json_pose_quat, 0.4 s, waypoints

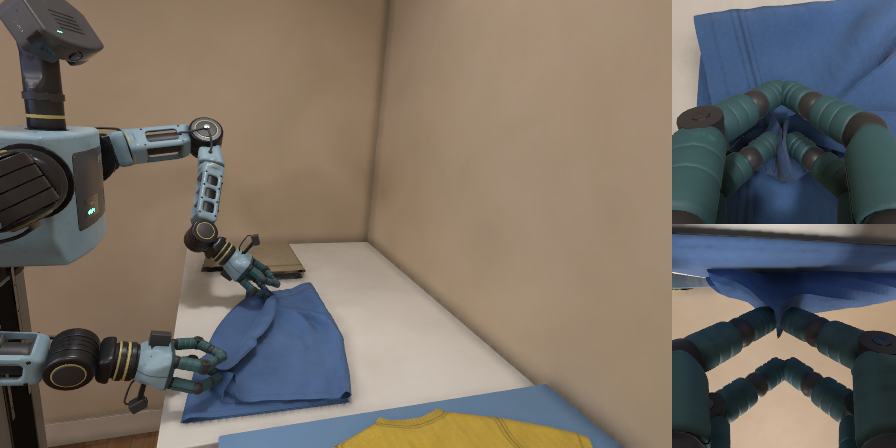R 354 -256 53, 95 15 -28, -16 99 0, 0, tips 19 -11 128, 19 5 127, -19 5 126, -19 -5 126. L 492 69 48, 78 -14 -61, -18 -98 0, 0, tips 19 3 130, 19 -5 132, -19 -9 129, -19 7 129. Base. Camera 345 -907 492, 30 92 -26, 96 -29 7
{"right": {"position": [0.354, -0.256, 0.053], "rotation": [0.600, -0.066, 0.796, 0.047], "gripper": 0.000, "thumb": [0.019, -0.011, 0.128], "index": [0.019, 0.005, 0.127], "middle": [-0.019, 0.005, 0.126], "ring": [-0.019, -0.005, 0.126]}, "left": {"position": [0.492, 0.069, 0.048], "rotation": [0.039, 0.895, -0.083, 0.437], "gripper": 0.000, "thumb": [0.019, 0.003, 0.130], "index": [0.019, -0.005, 0.132], "middle": [-0.019, -0.009, 0.129], "ring": [-0.019, 0.007, 0.129]}, "base": [0.000, 0.000, 0.000]}

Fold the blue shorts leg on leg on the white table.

{"right": {"position": [0.347, -0.257, 0.052], "rotation": [0.655, -0.053, 0.753, 0.044], "thumb": [0.019, 0.015, 0.113], "index": [0.019, -0.028, 0.100], "middle": [-0.019, -0.027, 0.101], "ring": [-0.019, 0.027, 0.101]}, "left": {"position": [0.488, 0.070, 0.047], "thumb": [0.019, -0.027, 0.107], "index": [0.019, 0.039, 0.090], "middle": [-0.019, 0.029, 0.097], "ring": [-0.019, -0.031, 0.096]}}
